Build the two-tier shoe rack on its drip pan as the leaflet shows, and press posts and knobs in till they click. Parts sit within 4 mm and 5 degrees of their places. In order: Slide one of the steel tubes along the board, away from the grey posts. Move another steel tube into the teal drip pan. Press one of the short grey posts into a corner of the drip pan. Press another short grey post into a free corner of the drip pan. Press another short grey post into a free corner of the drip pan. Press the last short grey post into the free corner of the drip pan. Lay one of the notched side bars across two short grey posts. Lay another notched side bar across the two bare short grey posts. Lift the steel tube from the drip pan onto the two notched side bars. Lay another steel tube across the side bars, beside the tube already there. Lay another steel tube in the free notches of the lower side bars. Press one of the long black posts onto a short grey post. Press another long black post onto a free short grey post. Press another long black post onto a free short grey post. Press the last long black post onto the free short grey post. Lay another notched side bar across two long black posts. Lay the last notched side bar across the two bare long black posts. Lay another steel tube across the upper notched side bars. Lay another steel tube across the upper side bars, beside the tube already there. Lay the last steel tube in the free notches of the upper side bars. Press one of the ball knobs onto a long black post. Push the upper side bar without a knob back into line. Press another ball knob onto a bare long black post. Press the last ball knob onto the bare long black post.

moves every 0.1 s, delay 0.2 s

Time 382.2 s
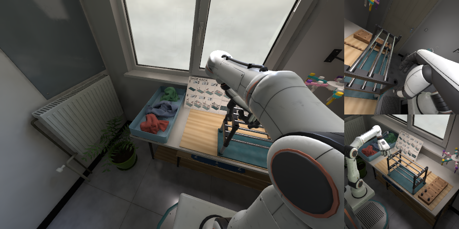C543 R583600347513599493584486447066t521523677i533610678m509610678r486557594l470555584e547535261

R501485499t500507499i500494500m500494500
R502470500t500512499i500489500m500489500
R507458501500498500500t500512500i500488500m500488500
R515455502499495500500t500499500i500499500m500499500
R528458504500490501500t501505499i500497499m500497499r500500498l501500499
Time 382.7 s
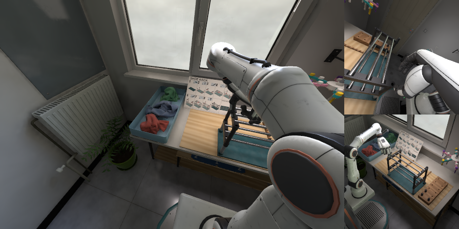C543 R584589347513599493584485448045t521534677i533600678m509600678r486557594l470555584e547535261

R541468507500486501500t500501500i500497500m500497500r499500500l501500500
R552482510500483501500t500503500m500495500r500500501
R558494512501480501500t500503500i500497500r500500501l500500501
R562503512502478501500t501509499i500496499m500496499r500500498l500500499
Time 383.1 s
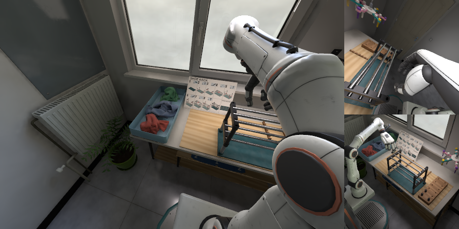C543 R601575351512599494593487466040t521535676i533597678m509596678r486557594l470555584e549535260

R564507512502478500500t500500501i500499500m500499500r500500499l501500500
R565509512502477500500t500502500i500499500m500498500l501500500
R565509511503476500500t499498501i500501501m500501501r500500501l500500501
R565509507503476499500
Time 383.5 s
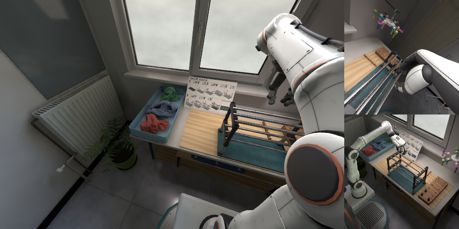C543 R627578357509600496600491499033t522539677i533594678m509594678r486557593l470555584e552535260

R565510503503475499500m500501500
R562510499503474500500
R558510495502474500500
R552509492502475499500t500500499
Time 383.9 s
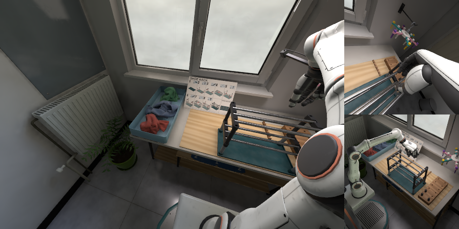C543 R654583359506600499593495537035t521538677i533595679m509594678r486557594l469555585e559536262

R547509489502477499500
R545508486502477499500
R542509484502477500500
R540510481501477500500
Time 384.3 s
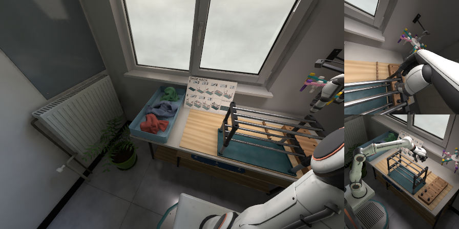C543 R675587355504600500573497568035t521539676i533595679m509594678r486557594l470555585e571539266

R540516478501475500500
R539521474500473501500
R537531471500473502500
R533542471500474502500
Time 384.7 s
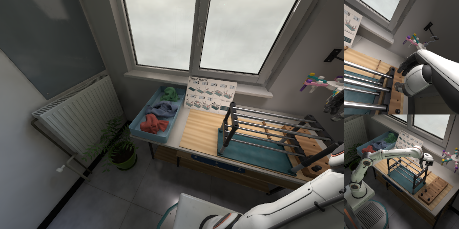C543 R692594347503600500542499591035t521538676i533595679m509595678r486557594l470555585e591548268

R528552474499477501500
R521557479499482501500
R514561484499487501500
R509563489500491501500
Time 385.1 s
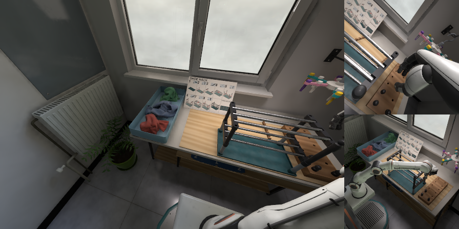C543 R704615336501600499508501600035t521538676i533595679m509595678r486557594l470555585e610564269

R504564494500495500500
R501564497
R499559499
R499552499
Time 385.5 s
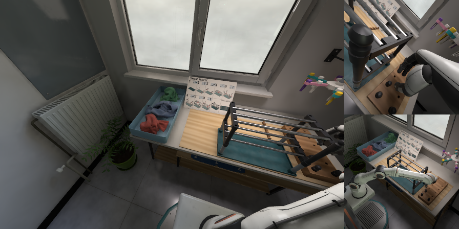C543 R707644333500600499498501600035t521538676i533595679m509595678r486557594l469555585e615571269

R499539499
R498527500
R499513500
R498504500500500500500
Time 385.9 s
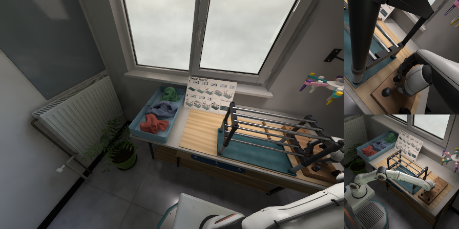C543 R707663333500600499498501600035t521538676i533595679m509595678r486557594l470555585e617574269

R499499499
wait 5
R498498500
R497498500
hold
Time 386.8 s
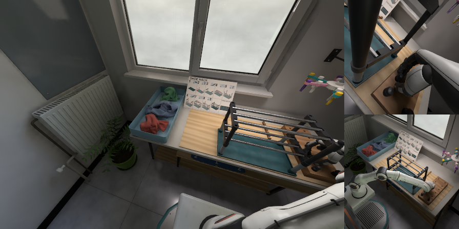C543 R707664333499600499498501600035t521538676i533595679m509595678r486557594l470555585e618575269

hold
Rt500499500i500498499
R499498500t500504500i500493499m500495500
R499497500i500494500
R498497500m500495500
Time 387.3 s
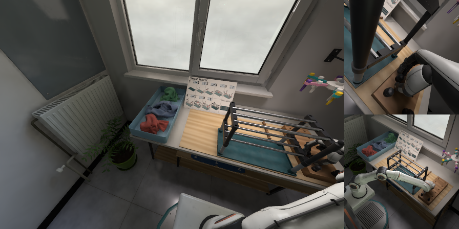C543 R707664333499600499498501600034t521538676i533593678m509594678r486557594l470555585e617574269

R498498500t500503500i500496500m500495500
Rt500503500i500495500m500495500
Rt500503500i500495500m500495500
Rt500504500i500495500m500495500
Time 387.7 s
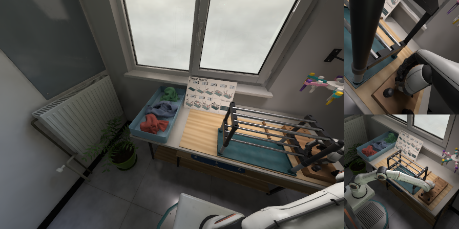C543 R706663333500600499498501600022t522543676i533586678m509587678r486557594l470555585e617574270

Ri500494500m500495500
Rt500499500i500494500m500500499
R499497500t500506498i499498498m500497498r500500499l501500499
R499485500t501514496i499496497m500494497r500500496l501500496
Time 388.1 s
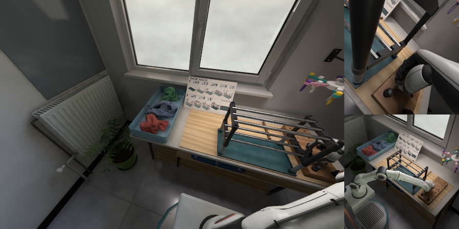C543 R706663333499600499498501600016t522545677i534581679m509583679r486557594l470555585e617574270

R499469500i499497498
R498452499i499495499r500500496l501501496
R497444499m499493497r500500496l501501496
R496436500t501513497i499493498m499492497r500500496
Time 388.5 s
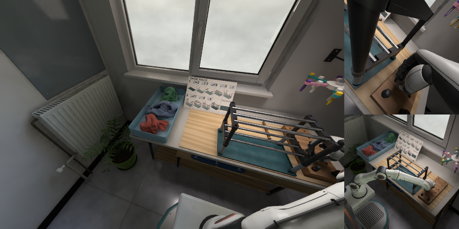C543 R706654333500600499499501600014t522547676i534581678m509583678r486557590l470556581e615571269

R493435500t501515496r500501496l500501497
R490434500t501516495i498493497m500492496r500501496l500501497
R487436501r500501496l500501497
R483437502500501500500m500491496r499501496l500501497
